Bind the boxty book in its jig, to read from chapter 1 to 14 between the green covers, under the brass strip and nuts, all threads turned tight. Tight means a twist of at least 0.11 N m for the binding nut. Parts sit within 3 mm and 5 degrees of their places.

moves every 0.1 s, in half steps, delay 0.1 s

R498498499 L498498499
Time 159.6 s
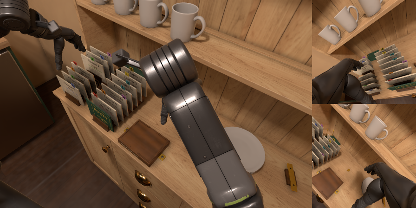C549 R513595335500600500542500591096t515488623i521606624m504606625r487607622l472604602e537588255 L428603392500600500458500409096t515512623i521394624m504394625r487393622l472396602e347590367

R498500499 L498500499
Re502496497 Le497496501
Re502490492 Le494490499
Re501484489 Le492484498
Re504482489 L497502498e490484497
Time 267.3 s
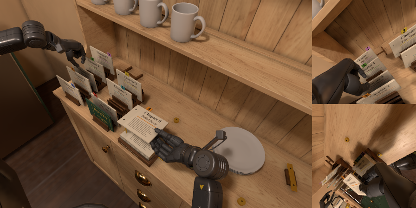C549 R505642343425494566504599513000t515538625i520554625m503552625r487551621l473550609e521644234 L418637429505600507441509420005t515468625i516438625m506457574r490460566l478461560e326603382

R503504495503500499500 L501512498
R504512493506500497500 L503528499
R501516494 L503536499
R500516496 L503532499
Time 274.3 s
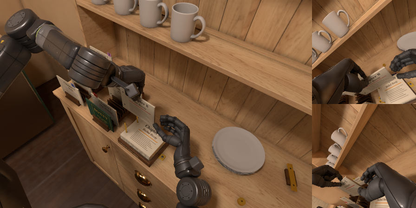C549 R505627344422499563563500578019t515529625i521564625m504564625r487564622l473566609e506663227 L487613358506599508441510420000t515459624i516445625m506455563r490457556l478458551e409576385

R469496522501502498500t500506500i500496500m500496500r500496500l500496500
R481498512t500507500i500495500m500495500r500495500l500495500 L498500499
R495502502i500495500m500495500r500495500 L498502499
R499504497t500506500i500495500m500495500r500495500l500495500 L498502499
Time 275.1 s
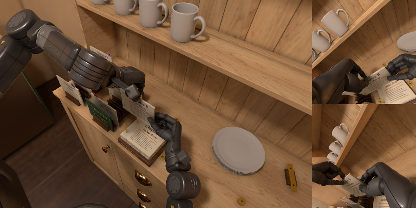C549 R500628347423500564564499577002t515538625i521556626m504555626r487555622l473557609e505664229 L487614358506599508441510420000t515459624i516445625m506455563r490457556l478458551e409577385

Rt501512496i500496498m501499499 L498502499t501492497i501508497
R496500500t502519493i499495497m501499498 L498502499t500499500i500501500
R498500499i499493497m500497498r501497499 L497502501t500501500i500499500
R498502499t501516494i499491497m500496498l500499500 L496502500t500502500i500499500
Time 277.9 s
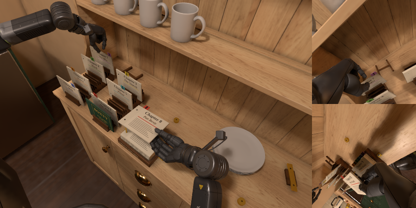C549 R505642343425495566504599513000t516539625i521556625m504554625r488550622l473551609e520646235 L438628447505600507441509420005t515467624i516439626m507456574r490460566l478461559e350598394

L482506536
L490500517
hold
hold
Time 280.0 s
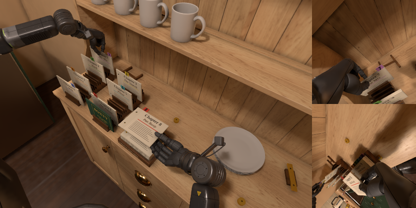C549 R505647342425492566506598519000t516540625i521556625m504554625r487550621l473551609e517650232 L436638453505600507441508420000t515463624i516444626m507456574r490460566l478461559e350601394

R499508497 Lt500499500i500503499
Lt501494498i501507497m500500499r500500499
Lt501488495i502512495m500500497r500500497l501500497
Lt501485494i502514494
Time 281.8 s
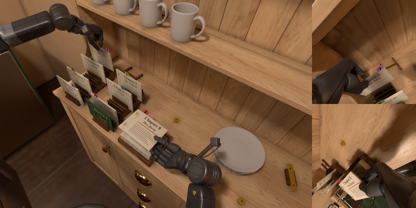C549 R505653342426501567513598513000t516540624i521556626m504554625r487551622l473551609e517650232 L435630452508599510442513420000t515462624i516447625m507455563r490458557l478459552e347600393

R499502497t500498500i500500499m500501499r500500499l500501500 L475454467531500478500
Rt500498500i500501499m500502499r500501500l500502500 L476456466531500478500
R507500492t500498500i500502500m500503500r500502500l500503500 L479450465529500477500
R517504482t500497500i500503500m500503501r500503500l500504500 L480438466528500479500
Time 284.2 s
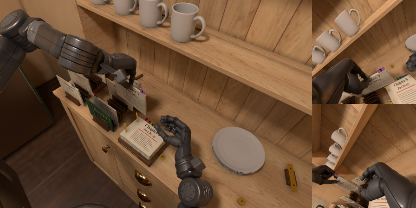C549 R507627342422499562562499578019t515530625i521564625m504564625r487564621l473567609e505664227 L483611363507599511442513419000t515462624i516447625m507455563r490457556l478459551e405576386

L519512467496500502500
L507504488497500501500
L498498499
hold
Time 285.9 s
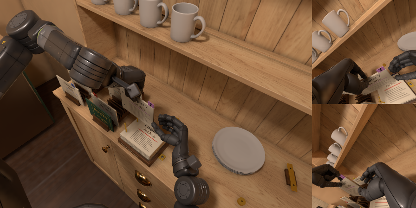C549 R503627344423500563563500577019t515530625i521564625m504564625r487564621l473567609e505664228 L487613358506600508442510419000t515462624i516447625m507455563r490457556l478459551e409577385

R480496511t500507500i500496500m500495500r500496500l500495500
R491500504i500496500l500495500 L498500499
R498502499t500506499i500495500m500495500r500496500l500495500 L498502499
R499502497t500506499i500495500m500495500r500496500l500495500 L498502499
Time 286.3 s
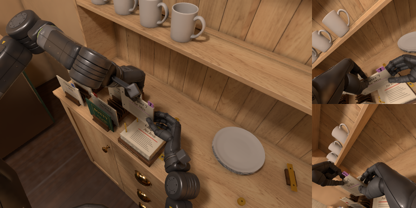C549 R500627346424500565565500576008t515536625i521560625m504559625r487560621l473562609e505664229 L487614358506600508442510419000t515462624i516447625m507455563r490457556l478459551e409577385

R498502499t500505500i500495500m500495500r500496500l500495500 L498500499
R498502499t500502500i500495500m500495500r500496500l500495500 L497500501
Rt500501499i500499499m500499499r500494500l500495500 L497502501
R498502499t501507497i499497499m500498499r500494500 Lt502489497i502510497
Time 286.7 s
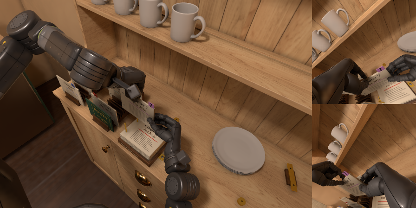C549 R500628346424500565565500576002t515538625i521556626m504555626r487556621l472556609e505665228 L487614358506600508442510419000t515462624i516447625m507455563r490457556l478459551e409577385

Rt501513495i499496498m501498498 L498502499t501496499i501503499
R498502499t501516494i499494497m501497498r501498499 L497502498t500501500i500500499
Ri500493497r501498499 L497502498t500502500i500500499
R498502499499500502500i500492497m500497499 L497498501t500503500i500499500
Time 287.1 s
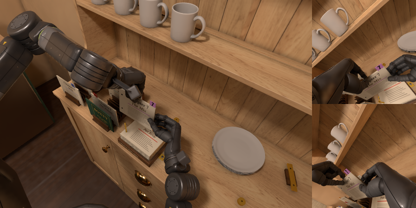C549 R500629346424501565565500576000t515540624i521556625m504555625r487552622l472553609e505665228 L487615358506600508442510419000t515462624i516445626m507455563r490457556l478459551e410578385

R498500499494500506500t501513496r500499500 L497480501t500503500i500498500
R498500499490500510500 L491462504t500505500i499495500m500500502r500501501l500501501
R499500497485500514500r500498499 L464460523t500503500i499495499r500500503l501502503
R500502496480500519500 L434476548i499496500m500501507r500501504l501502505
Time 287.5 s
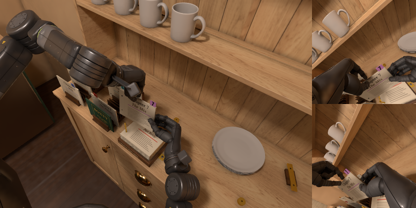C549 R500629346424500565564508576000t516540624i521557625m504555625r487553622l472553609e506663227 L486611358506600508442510419003t515467624i516442625m507455563r490457557l478459551e406576386

R502502497476500523500 L414500562m500503506r500501503e402512539
R501504498469498526500 L409520563m499501507r500503504
R505508496462498534500 L410532557m499500505r500502504l500500502
R506512494458498538500 L412536554
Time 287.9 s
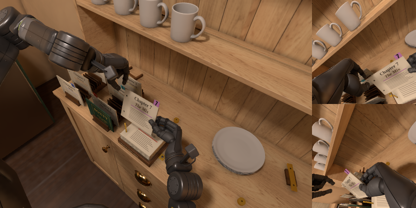C549 R501630345423499564560533573000t516540624i521557625m504554625r487552621l472553609e510659227 L469612371506600508442510419004t515467624i515439625m506457571r490460562l479461556e386581393

R508516491455500543500 L411538551m500500502r500500502l500500502
R508516491452500544500 L411540551r500500502
R507518492453498542500 L411540551m500500501r500500502l501500502
R507520492453498542500 L411538551e377540486
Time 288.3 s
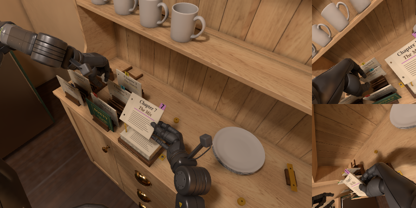C549 R503634344424496565544571555000t516540624i521557625m504554625r487552621l472553609e515653229 L451620382506600508442510419005t515467624i515439625m506457574r490460565l478461558e362591396

R507524492455498543500 L411538551499502502500e380538473
R505524491457498540500 L413538552e381538462
R504520493462498534500 L412540554
R504516493470498529500t500514494 L413540552
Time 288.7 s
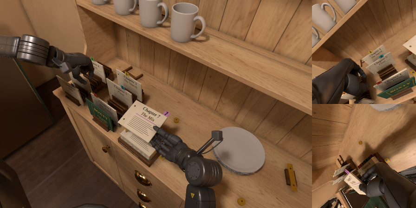C549 R504639343425495565518594529001t516540624i521556625m504554625r487552621l472553609e518649233 L433629393505600507441509419005t515468624i515439625m506457574r490460566l479461559e337599388

R505510496479500520500 L414538550
R502508497487500511500 L415538548
R501502498494500506500 L422534545
L432528539
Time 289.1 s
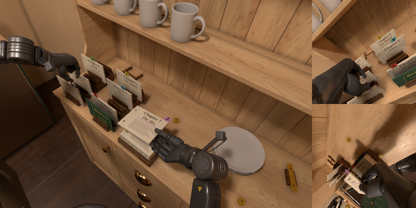C549 R505642342425494566505599515001t516540624i521556625m504554625r487552621l472553609e519648235 L415637404505600507441509419005t515468624i515439625m506457574r490460566l479461559e318605375

R502498497500500500500 L445524533
L461518524
L479510513
hold
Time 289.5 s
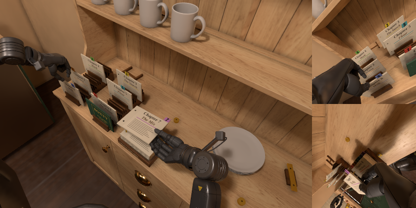C549 R505642342425494566505599514001t516540624i521556625m504554625r487552621l472553609e519648235 L404642411505600507441509419005t515468624i515439625m506457574r490460566l479461559e311606367

hold
hold
hold
hold
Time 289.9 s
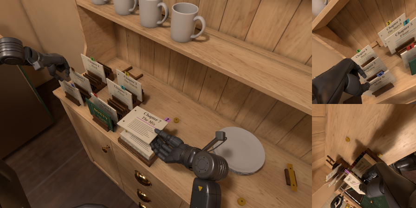C549 R505642342425494566505599515001t516540624i521556625m504554625r487552621l472553609e519648235 L404643411505600507442509419005t515468624i515439625m506457574r490460566l479461559e311606367

R504500498 L504496498
R505500498 L506496497
hold
hold
hold
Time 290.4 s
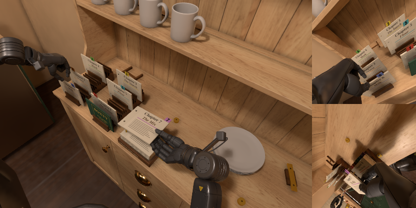C549 R506642342425494566505599514001t516540624i521556625m504554625r487552621l472553609e519648235 L404642411505600507442509419005t515468624i515439625m506457574r490460566l479461559e312606368

R500502496503502502500t499514495m500498499 L501514498500502500500
R501508494507504504500 L501530498
R503516495507502504500 L501540498
R501518498 L503536499
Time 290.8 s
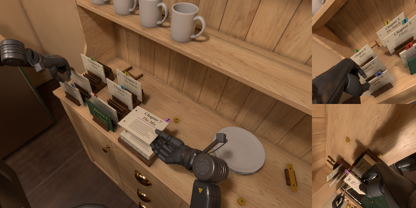C549 R505643342426491567504598517001t515540624i521556625m504554625r487552621l472553609e518650233 L404647411505600507441509420005t515468624i515439625m506457574r490460566l479461559e311606367

R500516500 L503522499
R500516500 Lt499498500i500503500
R501518498 Lt500496500i501505500
R501516498
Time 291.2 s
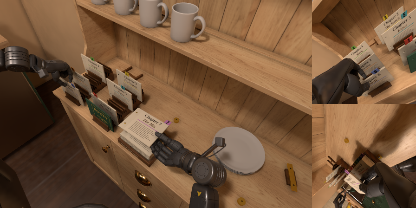C549 R505647342426490567503598518001t515540624i521556625m504555625r487552621l472553609e517651233 L405651411505600507441509420003t515467624i516440626m506457574r490460566l479461559e311606367

R501508498 Lt500496500i501505500
Lt500496500i500505500
Li500505500
Lt500499500i500503499
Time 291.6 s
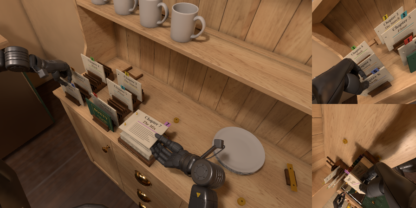C549 R505649342426490567503598518001t515540624i521556625m504555625r487552621l472553609e516652233 L405651411505600507441509420000t515463624i516445626m506457574r490460566l479461559e311606367

Lt501494498i502508497m500500499r500500499l500500499
Lt501488495i502512494m500500497r500500497l500500497
Lt501484494i502511495
Lt501482494i502512495m500500497r500500497
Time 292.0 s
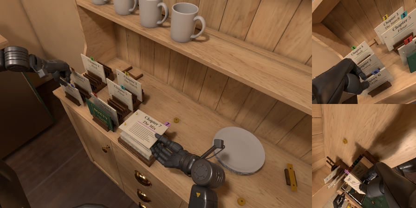C549 R505649342426490567503598518001t515540624i521556625m504555625r487552621l472553609e516652233 L405651411505600507441509420000t515463624i516448626m506456572r490460564l479461557e311606367

R500504500498500496500 L501488498i503515495m500500497r500500497l501499498
R498512499492502493500 L501468498t502485495i503516494m500500497l501499498e501506503
R498518499490502490500 L501444498i502517493m500500497r500500497l501499498e502508504
R497520501490500490500 L502426497m500500497r500500497l500500498
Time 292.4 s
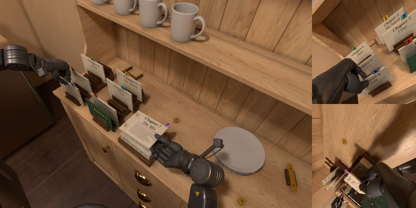C549 R505651342427495568507599514001t515540624i521556625m504554625r487552621l472553609e517651233 L405647411505600507441509420000t516461624i518447626m506456569r490460561l479460555e311607368

R497516501492500493500t500507498i500496499m500499500r500499500 L501410498
R500508500495500497500t500499500i500499500m500499500r500499500 L501396498m500500497r500499498l500500498
Ri500501500m500501500r500501500l500501500 L505390496
R501500498t500498500i500501500m500502500r500502500l500502500 L512390491
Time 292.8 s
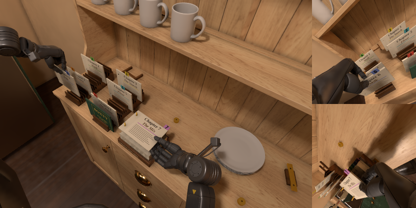C549 R505654342426502568511599510002t515539624i521557626m504555625r487552622l472553609e517650234 L405628411506600507441509420000t515461624i516447626m506456565r490460558l479460553e315606372

R507502492t500498500i500503500m500503500r500503500l500503500 L533410478m500499498r499499499l500499499
R515504486t500497500i500503500m500503500r500503500l500504500 L564440460
R524502477503500499500t500495500i500504500m500504500r500505500l500505500 L586462445
R528496475505500496500t500493500i500505500m500506500r500509500l500510500 L593476438r500499499l500499499e589460555
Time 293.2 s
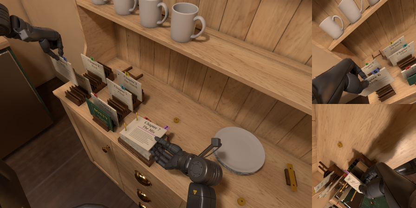C549 R507654340426502568511599510008t515536624i521560626m504558625r487555622l472556609e518650231 L413612405506600507441509420000t515461624i516447626m506455563r490459557l478459551e328600383

R523486479513500489500 L594482436502498501500e593454550
R510478490522498482500l500506500e493508480 L592486439
R501472498531498474500i499500500 L593492438
R495468504538498469500i500499500l500501500 L592496439
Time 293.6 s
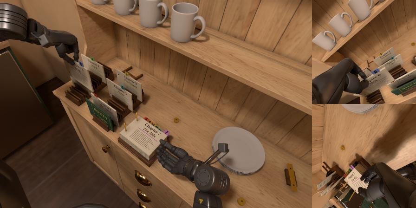C549 R511652337426501567521596521019t515530624i521565626m504563625r487564622l472566609e517651227 L433609393505600508441509419000t515461624i516447626m506455563r490458556l478458551e349591392

R494460506543498465500 L593496438
R492458507547496462500 L591498437499498497500e614462509
R492458507548496460500 L590498438e610462500
R492458507548498460500 L590500438
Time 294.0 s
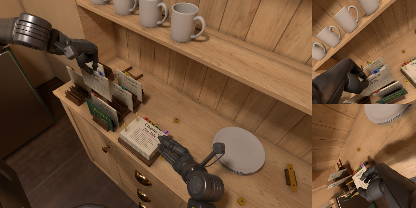C549 R509644339425500566543576549019t515530624i521564626m504563625r487564622l472566609e514654223 L452609380505600508442509419000t515461624i516447626m506455563r490458556l478458551e373583395

R492456507549498461500 L590504438
R493456508549498461500 L590508438e609468474
R493460508547498462500 L589510440501498498500e598460466
R492462507543498465500 L586514441e596468460
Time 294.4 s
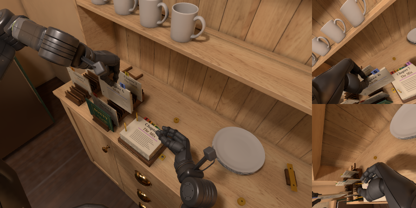C549 R508635341423499564559540570019t515530624i521563626m504564625r487564622l472566609e509660223 L472610367505600508443509419000t515461624i516447626m506455563r490458556l478458551e395577390

R493466505538498469500 L573516447
R494472503530498476500 L554512462
R493480505522498482500 L531506478
R494484503515498486500 L510500490
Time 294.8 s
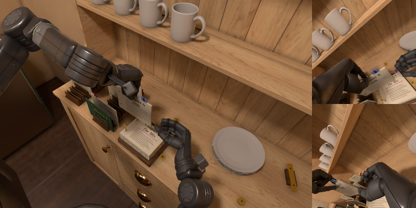C549 R507629342422500563563508578019t515530624i521563626m504564625r487564622l472566609e506664226 L486614358505600508443510418000t515461624i516447626m506455563r490458556l478458551e409575384

R495488502510500490500 L498498499500500500500
hold
hold
hold
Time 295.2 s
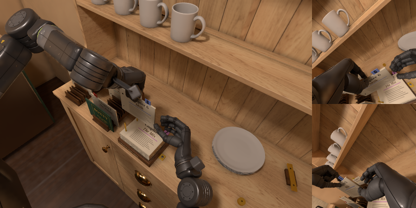C549 R507627342422500563563500578019t515530624i521563626m504564625r487564622l472566609e505664227 L487614357505600508443510418000t515461624i516447626m506455563r490458556l478458551e410575384

hold
R497498501
R495498502 L496498500
R492496502 L493498501
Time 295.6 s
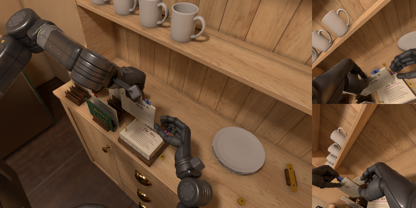C549 R507627342422500563563500578019t515530624i521563626m504564625r487564622l472566609e505664227 L487614357505600508443510418000t515461624i516447626m506455563r490458556l478458551e410575384

hold
hold
hold
R486500508501498503500
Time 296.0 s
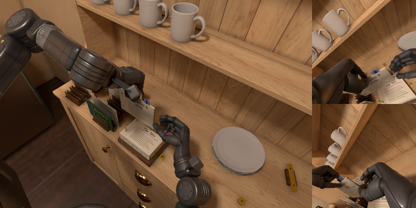C549 R506627342422500563563500578019t515530624i521563626m504563625r487564622l472566609e505664227 L486614357505600508443510418000t515461624i516447626m506455563r490458556l478458551e409575384

R475500516501496503500
R470500520499496502500
R471498518499496502500t500503500i500496500m500498500r500497500l500497500
R480500511t500505500i500494500m500496500r500495500l500495500
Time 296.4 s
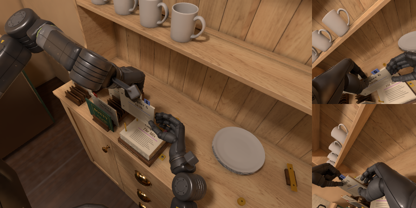C549 R501628346420499561561502580018t515530624i521563626m504563625r487563622l472566609e504665231 L486614357505600508443510418000t515461624i516447626m506455563r490458556l478458551e409575384

R491500504t500505500i500494500m500496500r500495500l500495500 L498500499
R498502499t500505500i500494500m500495500r500495500l500495500 L498502499
Rt500505500i500494500m500495500r500495500l500495500
R498500499t500505500i500493499m500495500r500495500l500495500 L496500500
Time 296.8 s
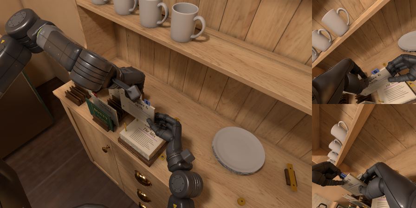C549 R500628347420499560560502580005t515536625i521555626m504557625r487557622l472559609e504666231 L486614357505600508443510418000t515461624i516447626m506455563r490458556l478458551e409576384

R498500499t500505500m500495500r500494500l500494500 L496502500
R497502501t500500499i499498499m500495500
R498502499t500505499i499497499m500500499r501494500l500494500 L498502499t502489497i502512496r500499500
R497502498t501511496i499494498m500500499r501498499 Lt501496499i501504499
